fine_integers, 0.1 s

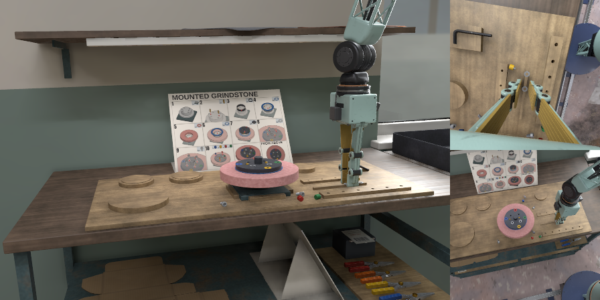R 544 249 40, 0 0 -100, -100 2 0, 23. Base. Camera -508 852 381, 95 -21 -21, -23 -97 -3
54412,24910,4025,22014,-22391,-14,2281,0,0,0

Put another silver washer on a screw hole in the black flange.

54385,24897,4050,22021,-22403,-6,877,-11,1,-3
